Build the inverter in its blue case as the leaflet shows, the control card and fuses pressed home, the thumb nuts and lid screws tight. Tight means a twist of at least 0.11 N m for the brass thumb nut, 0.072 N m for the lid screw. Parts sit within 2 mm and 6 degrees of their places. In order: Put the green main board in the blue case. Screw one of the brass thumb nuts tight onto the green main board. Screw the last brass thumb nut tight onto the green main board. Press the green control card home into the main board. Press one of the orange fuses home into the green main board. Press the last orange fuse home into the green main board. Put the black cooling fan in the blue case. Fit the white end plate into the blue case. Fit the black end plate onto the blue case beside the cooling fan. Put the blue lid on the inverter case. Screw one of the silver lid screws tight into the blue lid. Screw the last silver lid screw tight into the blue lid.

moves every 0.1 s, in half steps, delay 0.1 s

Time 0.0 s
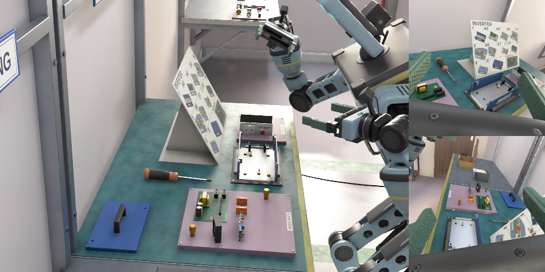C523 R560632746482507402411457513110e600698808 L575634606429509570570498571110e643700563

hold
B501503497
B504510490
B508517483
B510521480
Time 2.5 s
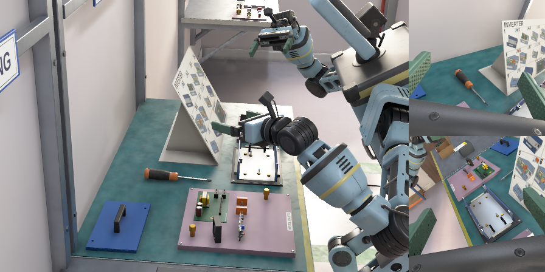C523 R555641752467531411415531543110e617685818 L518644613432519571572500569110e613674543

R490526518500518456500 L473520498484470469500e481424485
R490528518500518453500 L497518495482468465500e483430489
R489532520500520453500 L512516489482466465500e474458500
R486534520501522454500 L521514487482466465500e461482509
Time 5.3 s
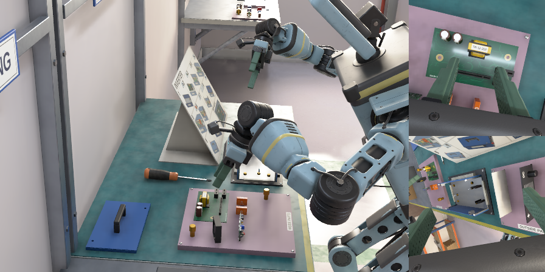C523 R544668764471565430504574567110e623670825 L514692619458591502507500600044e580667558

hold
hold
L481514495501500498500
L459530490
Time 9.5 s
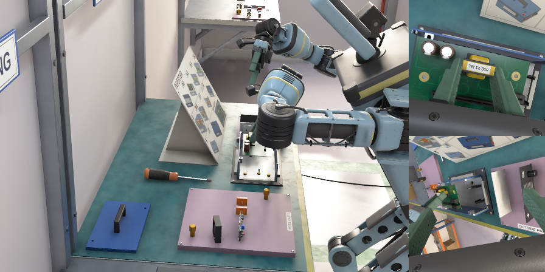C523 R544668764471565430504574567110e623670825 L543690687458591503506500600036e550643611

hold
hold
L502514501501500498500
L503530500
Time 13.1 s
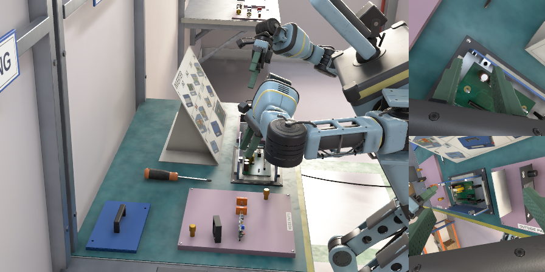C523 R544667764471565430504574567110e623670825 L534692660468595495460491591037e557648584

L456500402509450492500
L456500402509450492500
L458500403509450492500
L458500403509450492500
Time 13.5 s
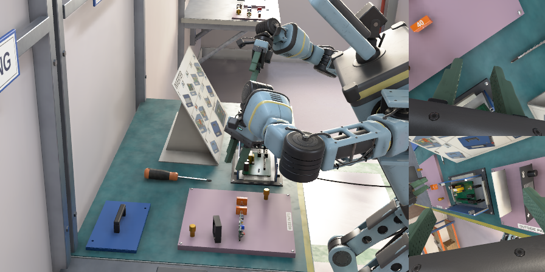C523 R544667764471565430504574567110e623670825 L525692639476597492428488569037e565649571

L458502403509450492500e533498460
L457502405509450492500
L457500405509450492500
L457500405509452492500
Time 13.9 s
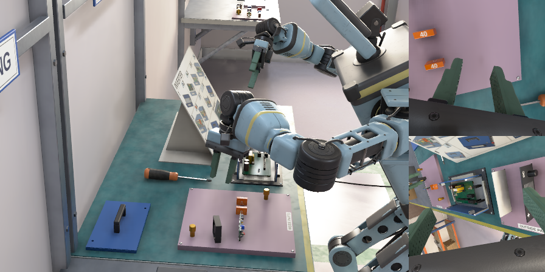C523 R544667764471565430504574567110e624669825 L515692618486599492407490536037e572650563

L457500405509450492500
L458500406509450492500
L459500409509452492500
L461500416508454494500
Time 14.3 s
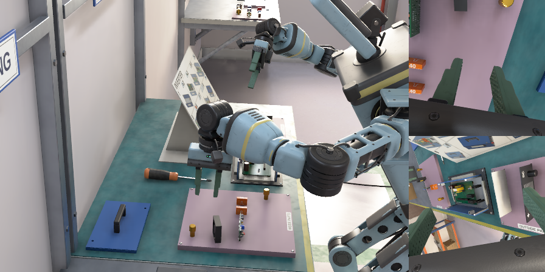C523 R544667764471565430504574567110e623669825 L506692597496600496400496499037e574650561

L468508432507464495500
L477514452505476497500
L489512475501488498500
L496504492
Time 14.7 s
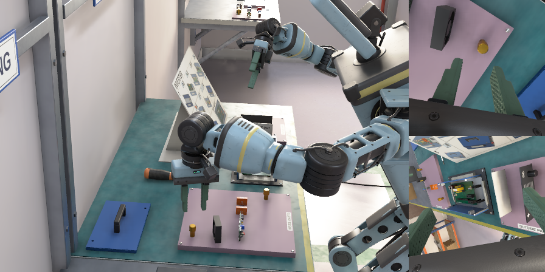C523 R544667764471565430504574567110e623669825 L500695584501600500403501475037e572651562

hold
hold
L499524494
L500548487502498501500
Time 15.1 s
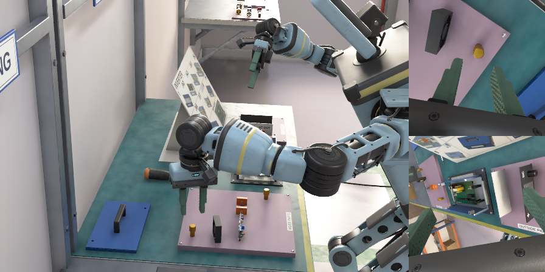C523 R544667764471565430504574567110e623669825 L499695584500600500403500475037e573651562

L502556488
L502546494
L502526501
hold
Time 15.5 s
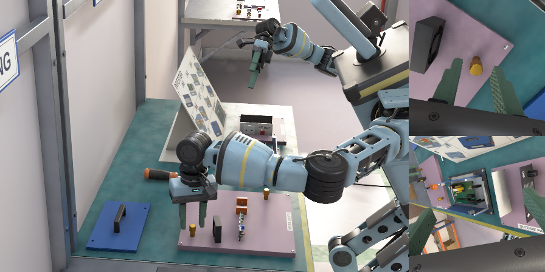C523 R544667764471565430504574567110e623669825 L500706582500600500403500474037e574655561

L499500502
hold
L500500500500500500464
hold
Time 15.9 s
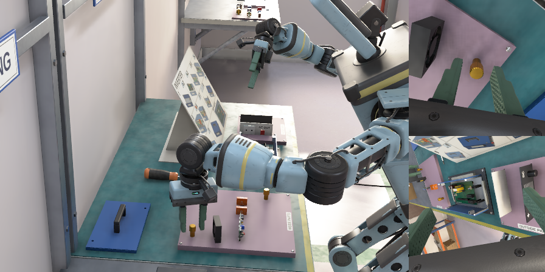C523 R544667764471565430504574567110e623669825 L500706582500600500403500474031e574655561

hold
hold
hold
hold
L500472500e498484499
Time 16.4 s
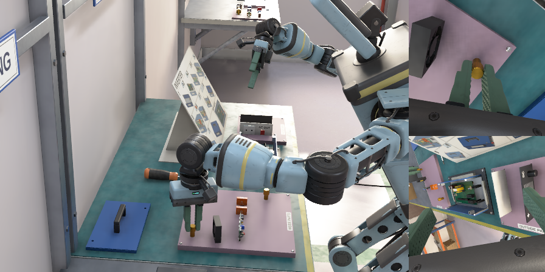C523 R544667764471565430504574567110e623669825 L500706582500600500403500474015e574655561

L503442503500502500500e500472497
L510420519500504500500e498468499
L521418541500510500500e501468498
L535444568500516500500
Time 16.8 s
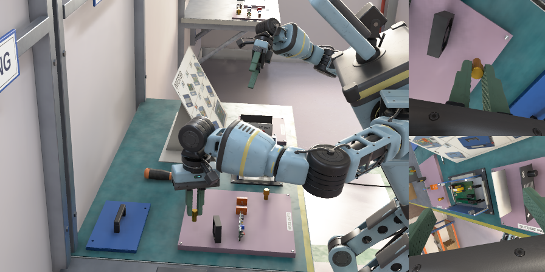C523 R544667764471565430504574567110e623670825 L502691586499600500403499478015e574649561

L548476586500520500500
L553496596501522498500
L552500597501522498500
L554502599501522498500
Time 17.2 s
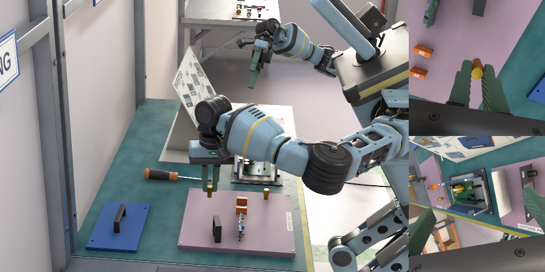C523 R544667764471565430504574567110e623670825 L513688606499600500400499493015e574649561

L554502599501522498500
L554500599501522498500
L554500599500522500500
L552500597500522500500e468496539
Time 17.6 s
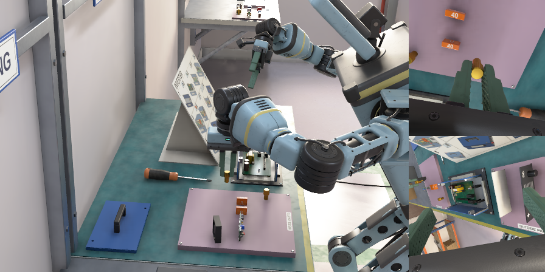C523 R544667764471565430504574567110e623670825 L525688627499600500400499510015e569650566

L552500597501522498500e466494544
L554500599501522498500e462498552
L554502599500522500500e461502556
L552500597500522500500e463484560
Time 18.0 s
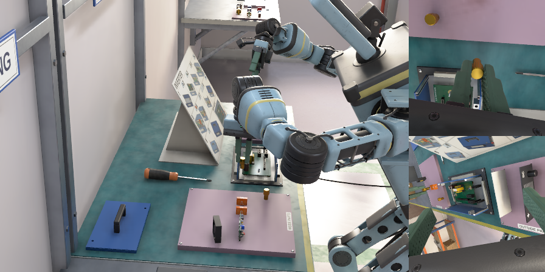C523 R544668764471565430504574567110e623670825 L536688648500600500403500526015e561649577

L552502597501522498500e465470567
L550514590501522498500e469484565
L543530580500518500500
L528544551500512500500
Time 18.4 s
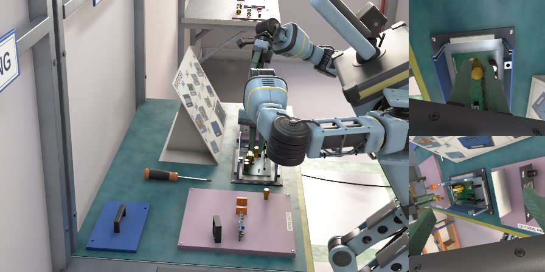C523 R544667764471565430504574567110e623670825 L547691668500600500409500541015e554646592

L512550523
L503534505
hold
hold
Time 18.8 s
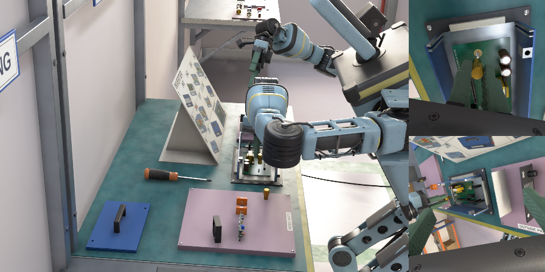C523 R544667764471565430504574567110e623670825 L549698671501600501410500543015e553650594

hold
L498512499503500500500
L498524499
L498520499
hold
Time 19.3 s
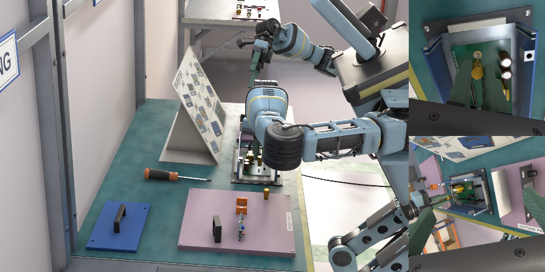C523 R544667764471565430504574567110e623670825 L549701671501600502410500543015e553652593

L500500500
hold
hold
L500506500
L500514500
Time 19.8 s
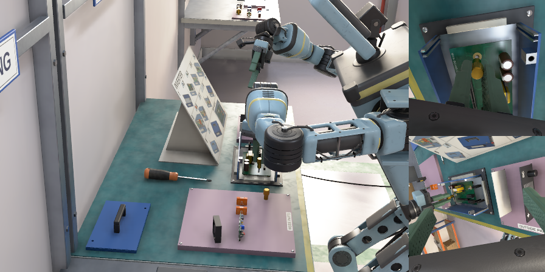C523 R544667764471565430504574567110e623670825 L549702671501600502410500543015e554652593

L500516500
L500514500
L500508500
hold
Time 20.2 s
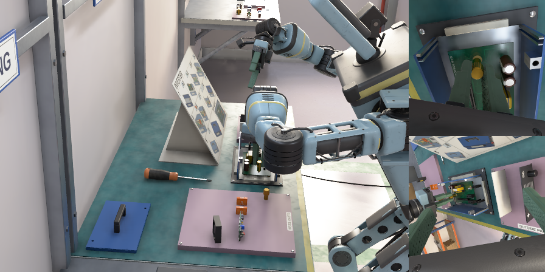C523 R544667764471565430504574567110e623670825 L549704671501600502410500543015e554654593

hold
L501502498500548500500
L501502498500594500500
L501502498500612500500
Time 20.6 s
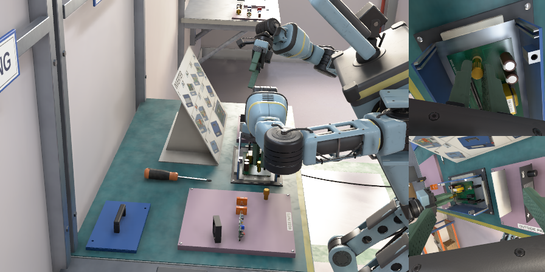C523 R544668764471565430504574567110e623670825 L549704671501600502429499570015e554654593

L501502498500612500500e500492497
L501502498500614500500
L501502498500614500500
L501502498500614500500
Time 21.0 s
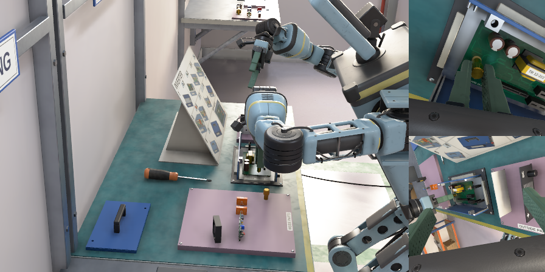C523 R544668764471565430504574567110e623670825 L549705671502600502505498600015e554653593

L500502497500612500500
L500502497500612500500
L500502497500612500500e500494500
L500502497501614498500
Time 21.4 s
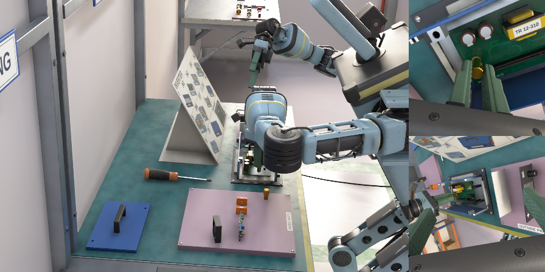C523 R544667764471565430504574567110e623670825 L549705671502600501578498563015e553653593

L500502497501614498500
L500502497500612500500
L500502497500612500500
L498502499500612500500e500496500
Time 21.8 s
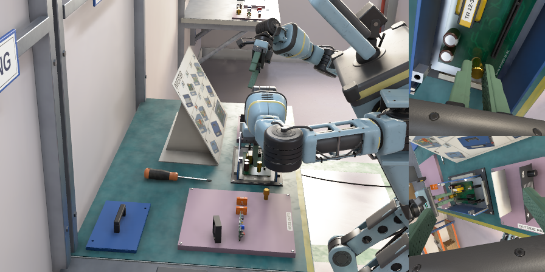C523 R544668764471565430504574567110e623670825 L549705670501600501599499483015e553653593

L498502499500612500500
L498502499500612500500
L498502499500612500500
L498502499500612500500e500494500
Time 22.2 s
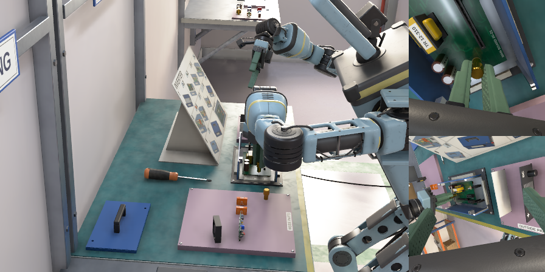C523 R544668764471565430504574567110e623670825 L549705670501600501554500416015e553652593

L498502499500614500500
L498502499500614500500
L498502499500612500500
L498502499500612500500
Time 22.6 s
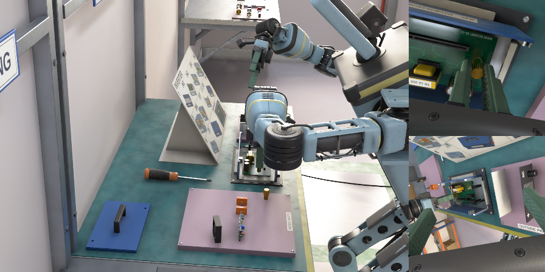C523 R544667764471565430504574567110e623669825 L549705671501600501473501404015e553652593

L500502500500612500500e500494497
L500502500500612500500
L500502500500604500500
L500502500502566501500
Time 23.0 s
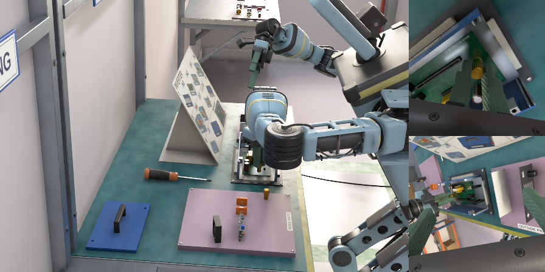C523 R544667764471565430504574567110e623670825 L549705671501600501411501454015e553651593

L500502500502524501500
L500502500500504500500
hold
L500502500500500500510
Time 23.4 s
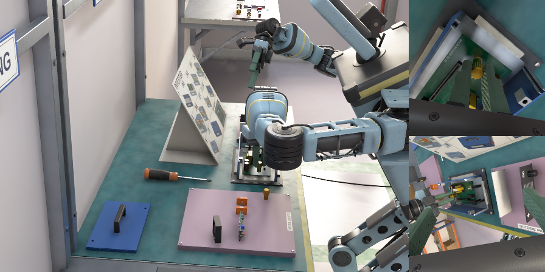C523 R544667764471565430504574567110e623670825 L549705671500600502407501464015e553651593

L500502500500500500509
hold
hold
L500500500500492500500
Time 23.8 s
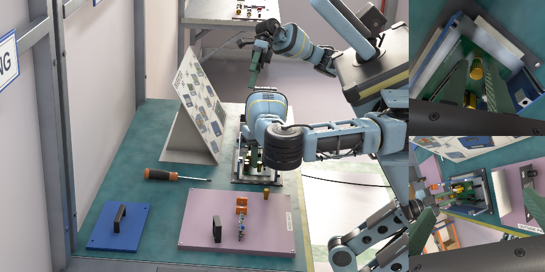C523 R544667764471565430504574567110e623670825 L549705671500600502407501464024e553651593

L500498500500450500500
L498498499500406500500
L500498497500388500500e500496500
L501498498500384500500
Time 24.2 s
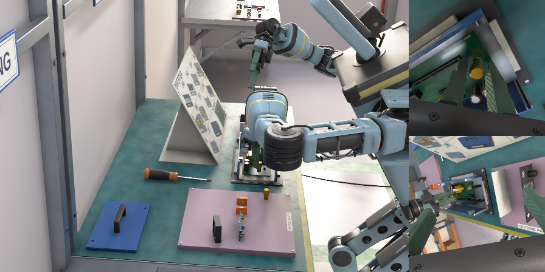C523 R544668764471565430504574567110e623670825 L548705670500600501441501419024e553651593

L500500500500382500500
L500500500498382499500
L500500500498382499500e499498504
L500500500500382500500
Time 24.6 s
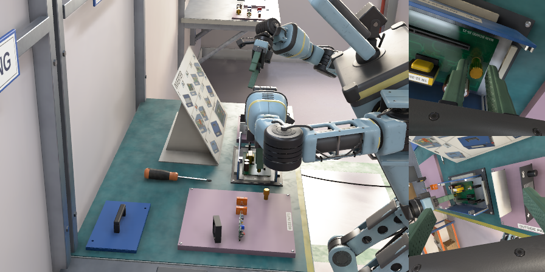C523 R544667764471565430504574567110e623670825 L549705670501600500525500403024e553652594

L500500500502382501500
L500500500500384500500
L500500500500384500500e500498500
L502500501500382500500
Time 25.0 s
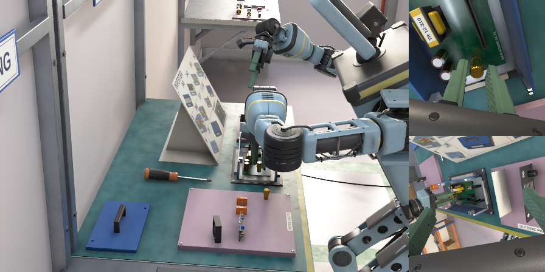C523 R544668764471565430504574567110e623670825 L549705670501600500590499457024e553652594

L500500500500382500500
L500500500500382500500
L500500500500382500500e500498500
L500500500500382500500
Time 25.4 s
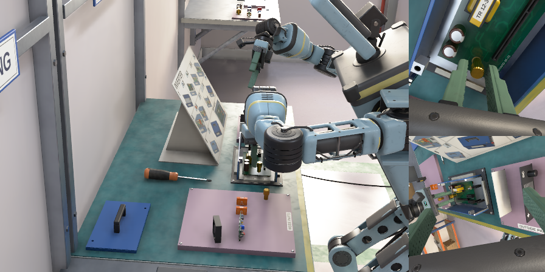C523 R544668764471565430504574567110e623670825 L549705670502600501591498542024e553652593

L500500500500382500500
L500500500500382500500
L500500500500384500500e501500496
L500500500500384500500
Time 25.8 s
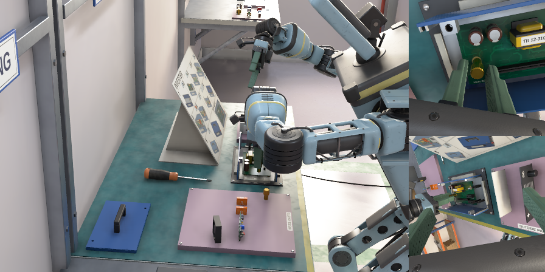C523 R544667764471565430504574567110e623670825 L549705670501600502526498597024e554653593

L500500500498382499500
L500502500498382499500
L500500500500382500500e500498500
L500500500500390500477
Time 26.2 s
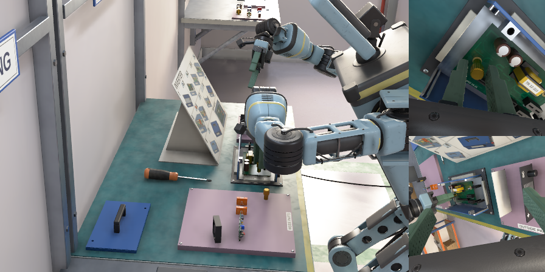C523 R544668764471565430504574567110e623670825 L549705670501600502442499581024e554653593

L500500500500432500500
L500500500500476500500
L500500500500496500500
hold
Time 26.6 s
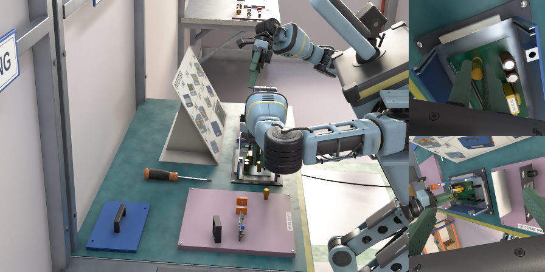C523 R544667764471565430504574567110e623670825 L549705670501600502420499560015e554653593

hold
L500502500500550500500
L500502500500598500500
L500502500500616500500e500494500
L500502500500616500500
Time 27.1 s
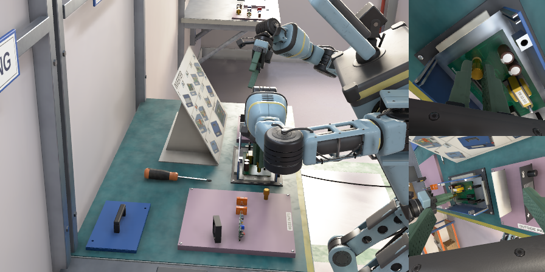C523 R544667764471565430504574567110e623670825 L548705670501600502455499589015e554653593

L501502498500618500500
L501502498500618500500
L501502498500618500500
L501502498500618500500e500496497
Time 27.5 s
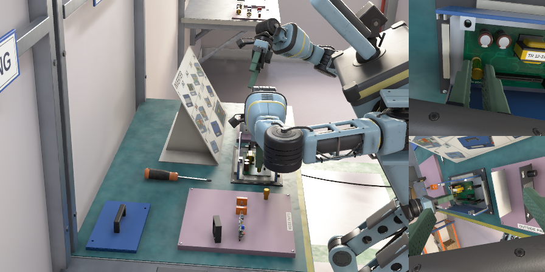C523 R544668764471565430504574567110e623670825 L548705671502600501540498592015e553653593

L501502498500618500500
L501502498500616500500
L500502497501618498500
L500502497501618498500e500496500
